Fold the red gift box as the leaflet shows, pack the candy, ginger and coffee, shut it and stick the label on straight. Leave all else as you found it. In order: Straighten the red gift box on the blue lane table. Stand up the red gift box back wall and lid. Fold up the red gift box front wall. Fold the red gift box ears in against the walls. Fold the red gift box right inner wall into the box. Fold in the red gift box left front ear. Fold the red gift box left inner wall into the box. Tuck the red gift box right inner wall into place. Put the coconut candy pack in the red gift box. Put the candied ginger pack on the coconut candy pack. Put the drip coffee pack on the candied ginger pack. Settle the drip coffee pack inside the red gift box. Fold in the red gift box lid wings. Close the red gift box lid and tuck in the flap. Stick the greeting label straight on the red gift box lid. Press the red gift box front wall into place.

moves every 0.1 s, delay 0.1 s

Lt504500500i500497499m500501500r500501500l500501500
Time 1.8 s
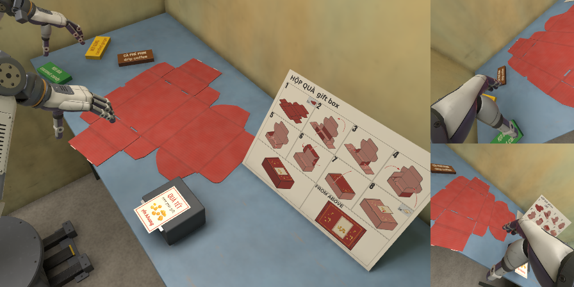C549 R418644395500600500582500558096t515488623i521606624m504606625r487607622l472604602e385642312 L374657493500600500418500442096t515512623i521394624m504394625r487393622l472396602e292658505

Lt519490501i501494498m500515501r500510502l500510505
Lt519481502m500516501r499516503l497514506
Lt515464503m499513502r497516503l496514506
Lt508463499m499516499r496516501l497515504
Lt505461493i500498499m500516498r498516500l498515503
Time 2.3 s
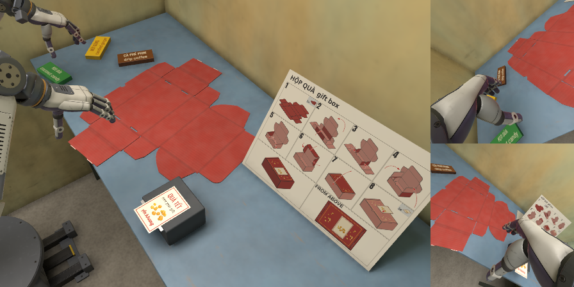C549 R418644395500600500582500558096t515488623i521606624m504606625r487607622l472604602e385642312 L374657493500600500418500442072t535488626i522390623m504409627r486409625l469410609e292658505

Lt505462488m501516498r500516499l499515502
Lt502465483m501515496r502516498l501514501
Lt500468478m501515495r502515497l503513500
Lt497473476m501514495r502515496l505513499
Lt496480478m500513494r502514495l505512498
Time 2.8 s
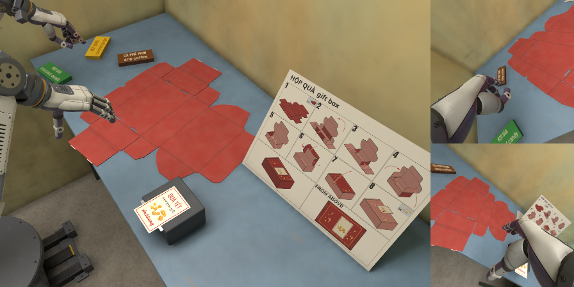C549 R418644395500600500582500558096t515488623i521606624m504606625r487607622l472604602e385642312 L374657493500600500418500442004t539432605i522391623m504435621r486434622l469433611e292658505

Lm500513493r502514494l505512497
Lm500512492r502513493l505512496
Lt501499497m501512492r502513493l504512495
Rt514506501i501506498m500491500r500494500l500494503 Lt506500497m500511491r502512492l503512495
Rt519513501m500484501r500485503l499489506 Lt504500498m501510490r501511491l504511494
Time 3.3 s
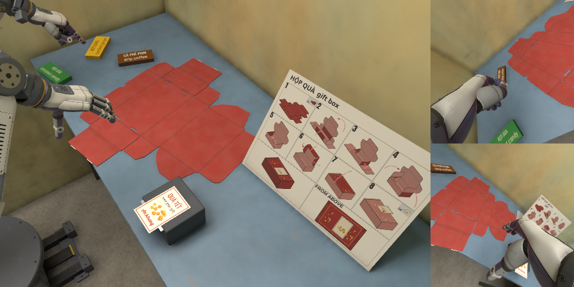C549 R418644395500600500582500558096t515488623i521606624m504606625r487607622l472604602e385642312 L374657493500600500418500442000t537417587i522391623m505454610r489455612l476451606e292658505

Rt518527503m499484501r498484503l496486506 Lt504500498m501509490r502511490l506510494
Rt511535501i500503499m499486501r496484502l497486505 Lt504499498m500508490r501510490l507510493
Rt507538496m500484498r497484500l497485504 Lt504499497m500508489r501509489l507509493
Rt505539491m501484498r499484499l498485503 Lt504499497m500507489r501508489l508508492
Rt504537486m501485497r501484498l500485502 Lt504499497m500506489r501507489l508503495
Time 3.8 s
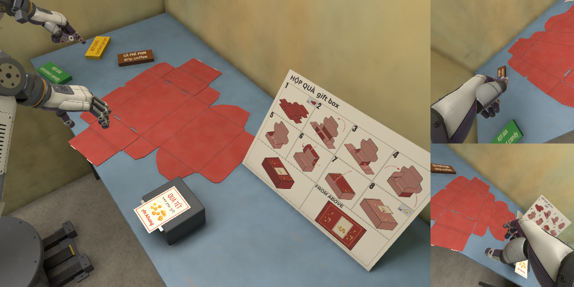C549 R418644395500600500582500558051t538530624i522611622m503581625r484582624l468583611e385642312 L374657493500600500418500442000t544415583i522391623m505468594r491471597l478468597e292658505

Rt501534481m501485496r502485497l502486501 Lt503500499m500503491r501505490l507501495
Rt499530477m501486495r502485496l504487500 Lt496502503m500501493r501503492l505501496
Rt497524477m501486494r502486495l505487499 Lt496501503m500499495r500501494l504501496
Rt496516481m500487493r502486494l505488498 Lm500499495r500500494l504500496
Rm500487492r502487494l505488497 Lt497501502m500499495r500500495l504500496
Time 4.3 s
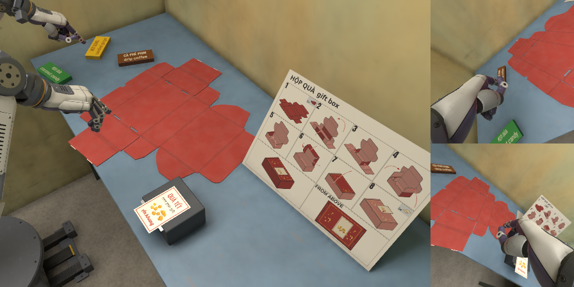C549 R418644395500600500582500558000t538578595i522611622m505559619r487559619l472561611e385642312 L374657493500600500418500442000t543416584i522390623m506472581r492477584l482471590e292658505

Rt500503494m500488492r502487493l505488496 Lt496501501m500498495r500499495l504500496
Rt505500496m500489491r502488492l504488495 Lt496501501m500498496r499499495l504500496
Rt504500498m500490491r502489491l504488495 Lt497501501m500498496r499499495l504500496
R499501502501499501500t504500498m500490490r501489491l506489494 Lt498500501m500498496r499499495l504500496
R496502504502499502500t504501498m500491490r501490490l507490494 Lm500498496r500499495l504500495
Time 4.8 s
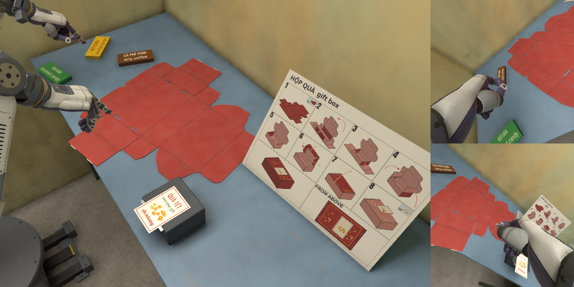C549 R418644395500600500582500558000t541583585i522611622m505541605r490539607l475545606e385642312 L374657493500600500418500442000t539417585i522390623m506469574r492475576l483472585e292658505

R493503506504498504500m500492489r501491490l507490493 Lm500497496r500499495
R491504509505497506500t504501497m500493489r501492489l508493494e498500495 Lm500497497r499498496l503500495
R488505512507497508500t504501497m501494489r501493489l507500497e498498495 Lm500497497r499498496l503500495
R485505514508496510500t504500497m501496490r501494489l506502498e498498495 Lm500497497r499498496l503500495
R481504515510496512500t499498501m500498492r501496491l505501498e497501494 Lm500497497r499498496l502500495
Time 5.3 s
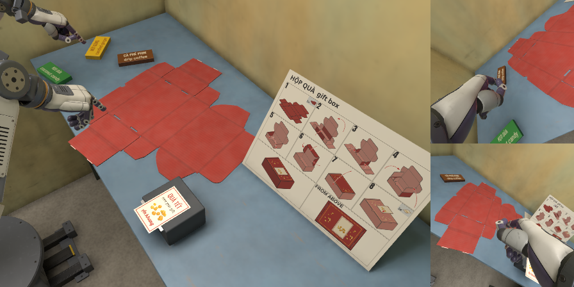C549 R413646399490599508579503561000t547586581i522611622m505529588r491526590l480531597e384642311 L374657493500600500418500442000t538417586i522390623m506465569r492472569l483472579e292658505

R478503517512496515500t495498504m500500494r500498493l505500497e497501495 Lm500497497r499497497l502500495
R475502518513496517500t496499503m500501495r500500494l505499496e496501492 Lm500497497r499497497
R473500519514497520500t497499502m500502496r500500495e496499492 Lr500497497l501500496
R471496519516498522500t497499502m500502496r500501495l504500496e495499491 Lr500497497l501500496
R470491519517499526500m500502496r500501495l504500496e495500491 Lr500497497l501499496
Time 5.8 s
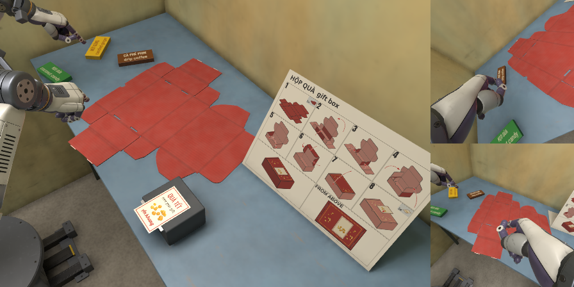C549 R400647409463589527573510567000t543584584i522612622m506529579r492524580l482530594e383642309 L374657493500600500418500442000t538417586i522390623m506460564r491468563l483473573e292658505

R470486518518500528500t497500502m500502496r500501495l504500496e495500491 Lr499497497l501499496
R472481517518502532500t497500501m500502496r500501495l505499496e495500491 Lr499497497l501499496
R476476515519504534500m500502496r500501495l505499495e494501491 Lr499497498l500499496
R482471513519506537500m500502496r499501495e493499489 Ll500499497
R490467511519508540500m500503496r499502496l504500496e493498489 Ll500498497
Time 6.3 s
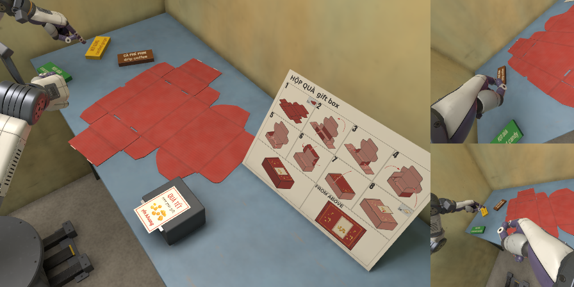C549 R385636418428548551566524571000t539583586i522612622m506532572r492526573l484529588e380642304 L374657493500600500418500442000t538417586i522390623m506460564r490463559l482471567e292658505

R499465509518510543500m500503497r499502496l504500496e493497489 Ll500498497
R511464506517512546500m500503497r500502496l504500496e493498489 Ll500498497
R523465504516515549500m500503497r500502496l504500496e493500490 Ll500498496
R537468503516518555500m500503497r499502496l503500496e494502492
R551476502516521561500m500503497r499503497l503500496e495504494 Ll500498497
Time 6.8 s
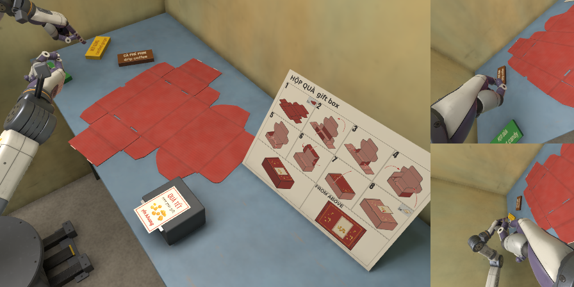C549 R390616422433473569552550569000t538583586i522612622m506537567r492530566l484528584e377641299 L374658493500600500418500442000t538417586i522390623m506460564r490462559l481469562e292658505

R564486501516522566500r499503497l503500496 Ll500498497
R568493500517520567500r500503497l503500496 Ll500498497
R566498500519516566500m500501499r500503497l502500496 Ll500498497
R560503499521513563500r499503497l502500496 Ll500498497
R556510497522511561500r499503497l501500496e507519518 Ll500498497
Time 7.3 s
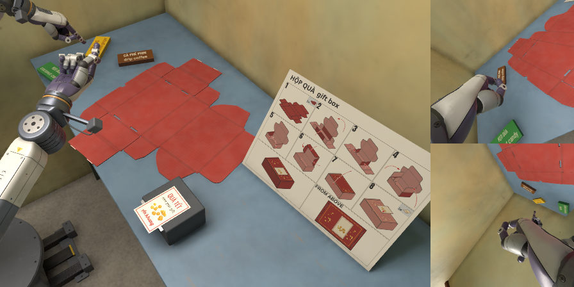C549 R424609422522424561507563577000t538583586i522612622m506540564r491535561l484528579e377645300 L374657493500600500418500442000t538417586i522390623m506460564r490462559l480466558e292658505

R550519495524510559500l501500496e506519518 Ll500498497
R544526494525510557500l501500496e506518520 Ll500497498
R538532493527511556500l500500496e505517519
R531539494527511554500l500500496e504516518
R524542495527512552500l500501496e503516518
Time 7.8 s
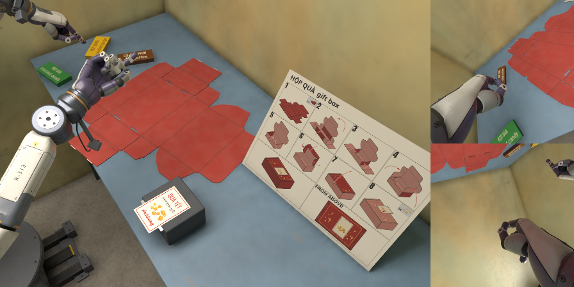C549 R449622418591466524480515597000t538583586i522612622m505540564r490537559l483527573e380654309 L374657493500600500418500442000t538417586i522390623m506460564r490462559l479462555e292658505

R517545496527512550500l501501496e502517518
R510546498526513547500l501501496e502515517
R504546499525514545500l501501496e501515516
R499544500524515543500l500501497e501514516
R495542500522515540500l500502497e499515515
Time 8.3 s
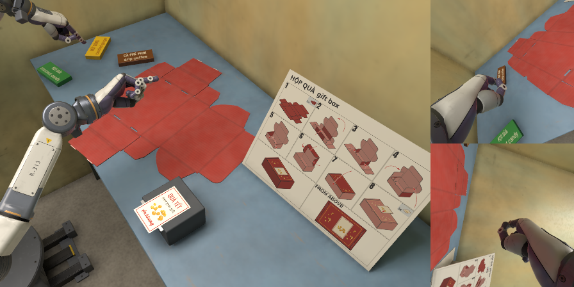C549 R456647416592540505511464593000t538583586i522612622m505540564r490537559l483529567e381661318 L374658493500600500418500442000t538417586i522390623m506460564r490462559l479462555e292658505

R491539501520515536500l500502497e499513514
R489536501518515534500l500502497e499511513
R487532502516515531500l500502497e499509512
R487529502513514528500l500502497e499509511
R486526502511513525500l500502497e499508510
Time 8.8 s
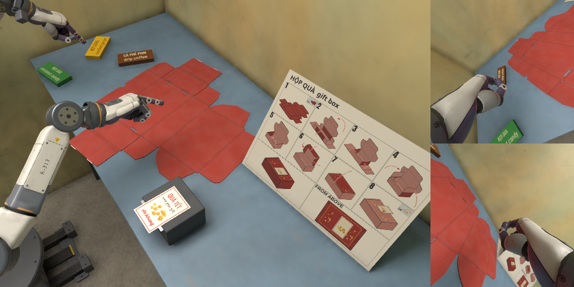C549 R449667416555583506557457570000t538583586i522612622m505540564r490537559l481531563e381667324 L374657493500600500418500442000t538417586i522390623m506460564r490462559l479462555e292658505

R487523500508513521500l500502497e499507509
R488519500506512518500l500502497e499505508
R490517499504510516500l500502497e500503506
R492515499503508513500l500502497e500502504
R493512499502506510500l500502497
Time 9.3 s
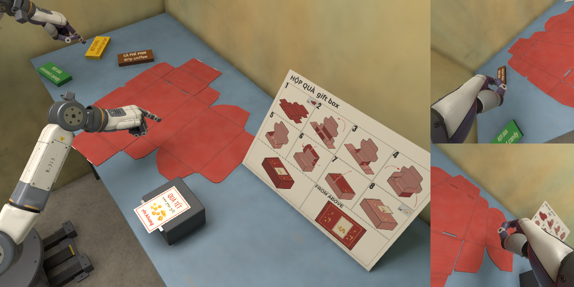C549 R442678416526596509581473552000t538583586i522612622m505540564r490537559l480534558e380671328 L374657493500600500418500442000t538417586i522390623m506460564r490462559l479462555e292658505

R495508500501505507500l500502497
R497503500l500502498
R499501500500501501500l500502498
hold
hold
R500514499501500499500 L518511495501504498500
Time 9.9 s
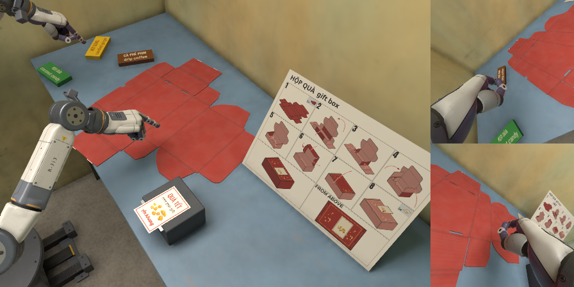C549 R440681416518598510586479547000t538583586i522612622m505540564r490537559l479537554e380671329 L374657493500600500418500442000t538417586i522390623m506460564r490462559l479462555e292658505

R500528499502500497500 L537522490502509495500
R500538499 L549530486503511494500
R501534500 L550530486503511494500
R500521501 L549530487502511494500
L549530487502511493500
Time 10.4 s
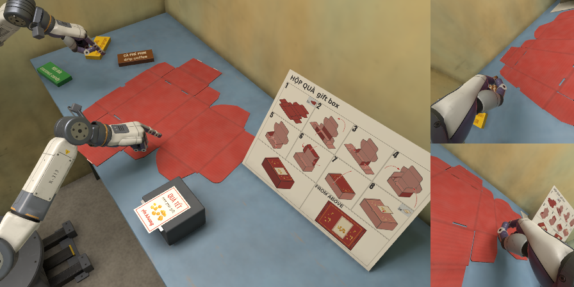C549 R441693416521597511585476546000t538583586i522612622m505540564r490537559l479538554e376676327 L391667489506600503412507453000t538417586i522390623m506460564r490462559l479462555e297661499

R500501500 L550530487503511493500
L550529487503511493500
L551530487503512493500
L551531487503511493500
L543537489502509494500e520496474
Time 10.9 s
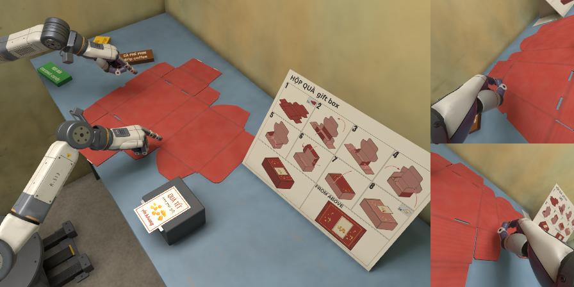C549 R441696416521597511585476546000t538583586i522612622m505540564r490537559l479538554e375677327 L416682483517599504406517472000t538417586i522390623m506460564r490462559l479462555e306663488

L533540491502507495500e515495480
L519529496e507496489
L508512499501502498500e502498496
Le499499501
hold
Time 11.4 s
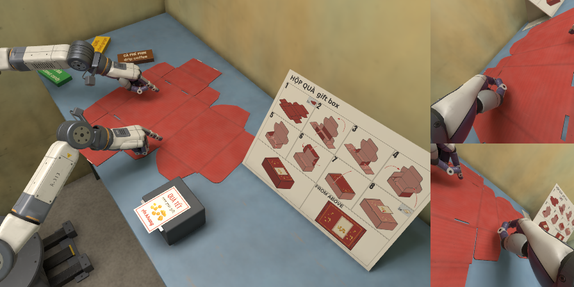C549 R441696416521597511585476546000t538583586i522612622m505540564r490537559l479538554e375677327 L430696479523597505404523482000t538417586i522390623m506460564r490462559l479462555e313660479

hold
hold
R500509499 L500509499e499501500
R499516498 L499516498e499501502
R499517499 L499517499e499500502
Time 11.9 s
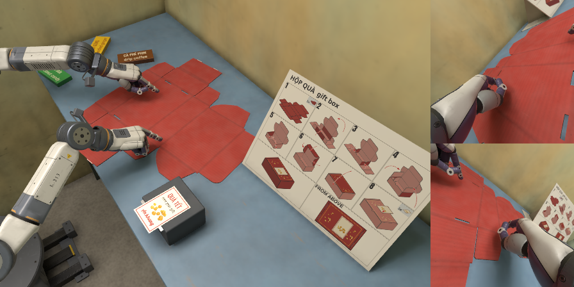C549 R440697416521597511585476546000t538583586i522612622m505540564r490537559l479538554e375678326 L430698479523597505405524482000t538417586i522390623m506460564r490462559l479462555e313660479

R500511500 L500511500e499498502
R500507500 L500507500e500498501
R499506499 L499506499e499499502
R498504497 L493505496i500498499e494504507
R496503495i500498501 L487504493500501500500i500497499e488509513
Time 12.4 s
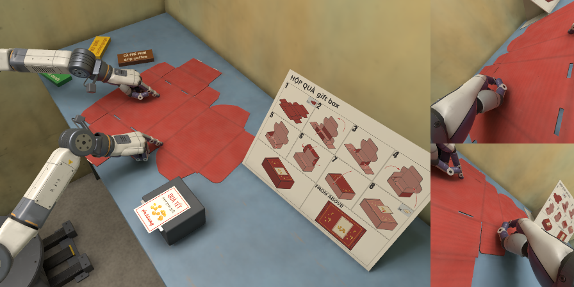C549 R440702416521597512585476546000t538583586i522613621m505540564r490537559l479538554e373679325 L429702479524597505405525482000t538417586i522388622m506460564r490462559l479462555e313660480

R493502492500501500500i500496502 L480503490i500496498e482513517
R491501490i499492503 L475502487500502501500i501498499e481513518
R491502488i498490504 L473501485i501504502
R491502489499501501500i498488504 L472501484499502501500i501509504
R491502490 L472501484499502501500i500513505
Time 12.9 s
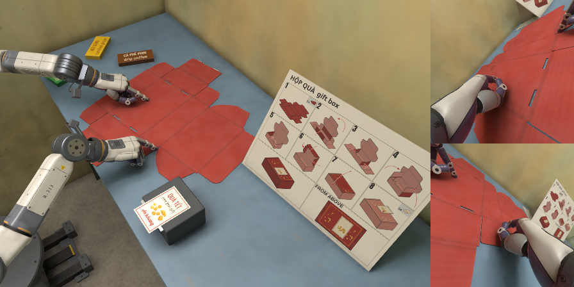C549 R437702411522597512586475545000t538583586i521610622m505540564r490537559l479538554e371679321 L419702473524597505404525484000t538417586i522384620m506460564r490462559l479462555e304665488

R493501491499501501500i501493503 L473501485500502501500i500512505
R495502493500501501500i502493503 L475502486500502501500i500509504
R497503494i502494502 L478503487500502501500i500507503
Ri502499500 L481504488i500506502
Ri501505498 L484503490500502502500i500504502
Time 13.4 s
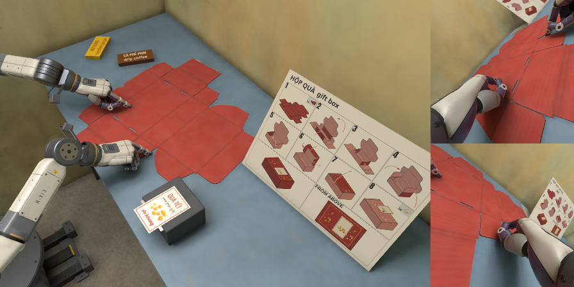C549 R434702408522597512586475544000t538583586i523606624m505540564r490537559l479538554e370679316 L406702466525597504404526487000t538417586i522390622m506460564r490462559l479462555e295671494

Ri499508497 L487504492i500502501
R501503500i498507497 L490504494i501500500
Ri496506496 L494504496i501497499
Ri496504497 Li502497499
Ri498503498 Li503495498
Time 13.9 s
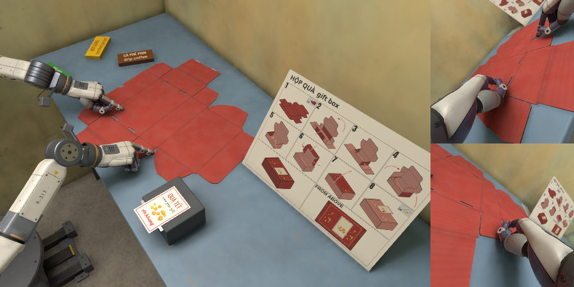C549 R434703408522597511586476544000t538583586i520614621m505540564r490537559l479538554e370679316 L401702463525597503404525488000t538417586i521387621m506460564r490462559l479462555e292673495

Ri501505497 Li503498499
Ri504506497 Li502502501
Ri506505498 Li501505502e499509493
Ri503499501 Li500506503e498522482
Ri500496502 Li499506502e497530473
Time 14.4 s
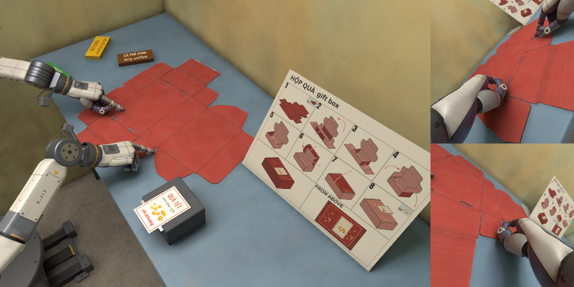C549 R434703408521597511586476544000t538583586i523617619m505540564r490537559l479538554e370679316 L401702463524597503404525488000t538417586i523386621m506460564r490462559l479462555e292674495

Li498504502e497532469
Ri498497501e502497499 Li498506502e498530466
Ri498497501 Li498507503e499528463
Ri498495502 Li499509504e501524460
Ri498494503 Li500507503e502522458
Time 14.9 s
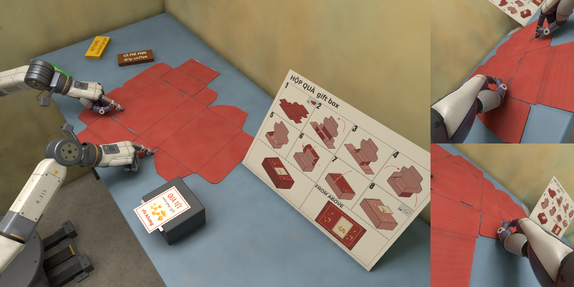C549 R434702408522597511586476544000t538583586i521613621m505540564r490537559l479538554e370678316 L401702462525597503404525489000t538417586i521388621m506460564r490462559l479462555e291688480

Ri499493503 L500503501500500501500i501508503e503518456
Ri500493503 Le504514458
Ri502496502 L500504501i502506502
Ri503499500 Li502504502
Ri503502499 Li503504502
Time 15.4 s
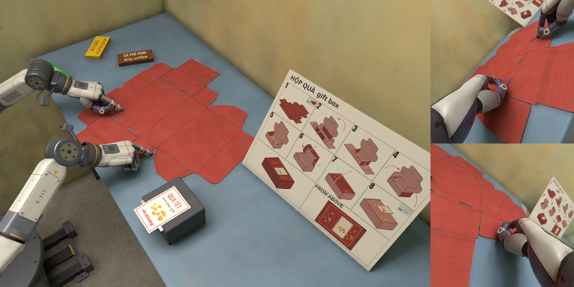C549 R434702408522597512586475544000t538583586i521609623m505540564r490537559l479538554e370678316 L401702462525597502404525489000t538417586i522389622m506460564r490462559l479462555e292696461

Ri503505498 Li502507503
Ri502507497 Li501506502
Ri501507497 L500502501i500504502
R501497500i498506497 L501488506500499502500i499503501e505492513
R500492500i497500499 L502471514500498501500i498500500e509480532
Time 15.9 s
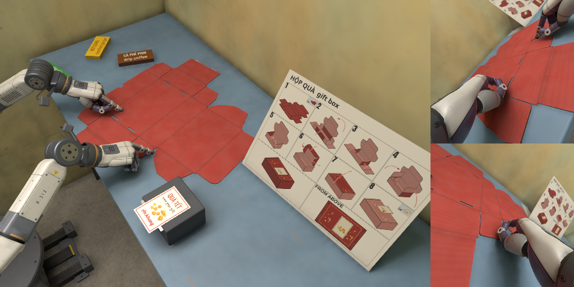C549 R434703408521597511586476544000t538583586i524615620m505540564r490537559l479538554e370678316 L401701463525597503404525488000t538417586i523391623m506460564r490462559l479462555e292696461

R499489499499501501500i498497501 L503469530501496500500i498496498e507473548
R496492498i499496502 L504483545501494500500i500494498e500471553
R495494497499501502500i500496502 L505497555500492500500e495472551
R495496496499501502500i500497501 L506500557499491499500e495476538
R497497497499501502500i500499501 L506500557500491499500e497483524
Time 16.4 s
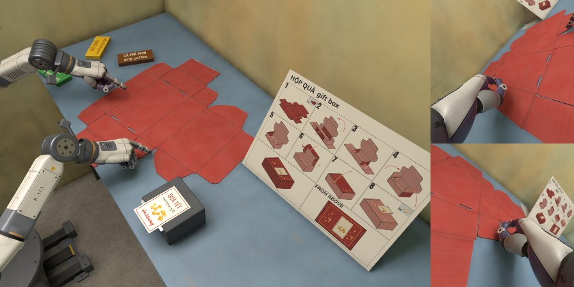C549 R432699407520598510587478543000t538583586i521612622m505540564r490537559l479538554e371677316 L403693481524597506405525479000t538417586i521389622m506460564r490462559l479462555e293685482

L506499555500492498500e500487514
Ri500499501 L507499555501492498500e502488511
Ri501500500 L507500557501491499500e504485511
L506501556501491499500
L506500556501492499500
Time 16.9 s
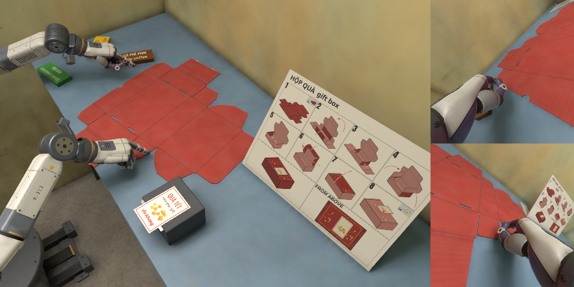C549 R432698406519598509588479543000t538583586i522610622m505540564r490537559l479538554e371676316 L407693510525596510410527466000t538417586i522389622m506460564r490462559l479462555e293677491

Ri500502499 L507500555501492499500
L508500555500491499500
L508500555500491498500
L507500554501492498500
L505499538501494499500
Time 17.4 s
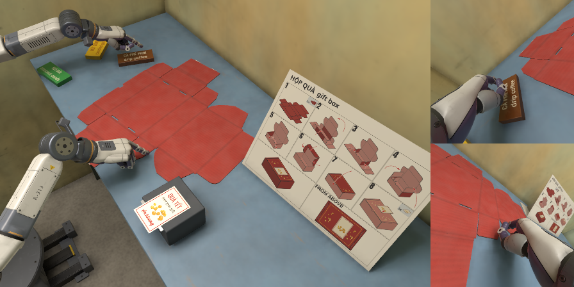C549 R432698406519598509588479543000t538583586i522609623m505540564r490537559l479538554e371676316 L410693537525596513416528453000t538417586i522389622m506460564r490462559l479462555e299666494

L503499518
L501500503
hold
hold
R499500499
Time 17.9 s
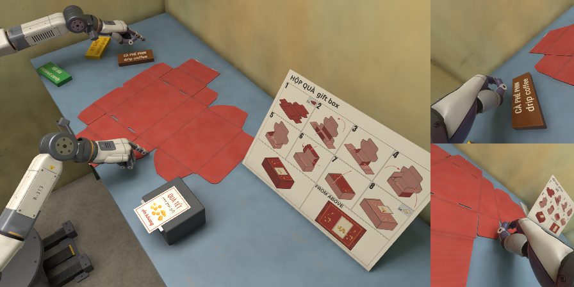C549 R432698406519598509588479543000t538583586i522609623m505540564r490537559l479538554e371676316 L411693545525596515418529450000t538417586i522389622m506460564r490462559l479462555e303659494

R497500498 B503500500
R494500496 B507500500
R493500495 B510500500
R492501494 B511500500
R493500495 B509500500
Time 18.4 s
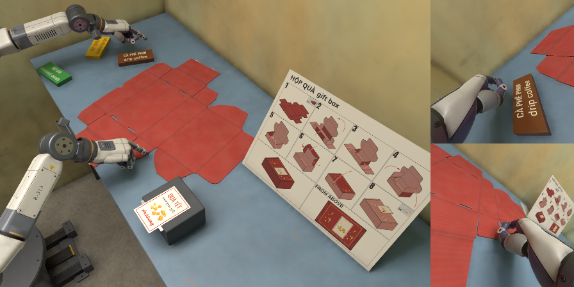C549 R432698406519598509588479543000t538583586i522609623m505540564r490537559l479538554e372676315 L414693546525596515418529450000t538417586i522389622m506460564r490462559l479462555e305659495

R495500496 B506500500
R497500499 B502500499
R498500504500499500500 B500500496
R498499510500498500500 B499500493
R499499514500497500500 B500500489
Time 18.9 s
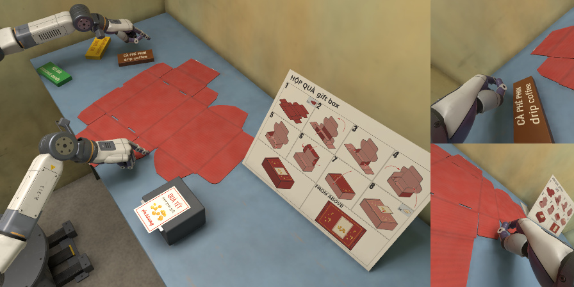C549 R432698406519598509588479543000t538583586i522609623m505540564r490537559l479538554e374676314 L416693547525596515418529451000t538417586i522389622m506460564r490462559l479462555e308659496

R498500518500497500500 B500500485
R498501522500496500500 B500500481
R497500524500496500500 B500500480
R496500526500496500500 B500500479
R496500526500496500500 B500500479
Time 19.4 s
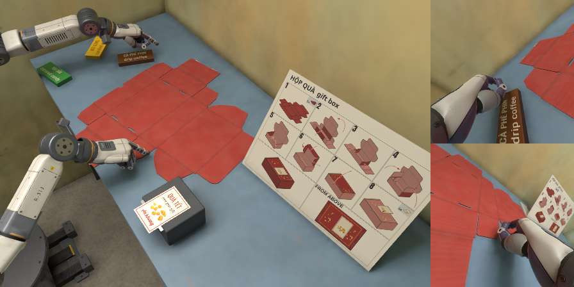C549 R432698406519598509588479543000t538583586i522610623m505540564r490537559l479538554e372678316 L426693537526596513415529456000t538417586i522389622m506460564r490462559l479462555e314659494

R497500524500496500500 B500500480
R498500521500496500500 B500500482
R498500517500497500500 B500500486
R498500513500498500500 B500500490
R499500508 B500500494
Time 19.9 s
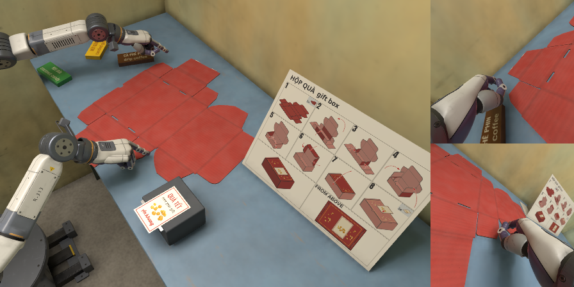C549 R432698406518598509588480542000t538583586i522610623m505540564r490537559l479538554e369681318 L435693526526596511412529462000t538417586i522389622m506460564r490462559l479462555e321659490

R500500503500499500500
hold
hold
hold
hold
Le502502496
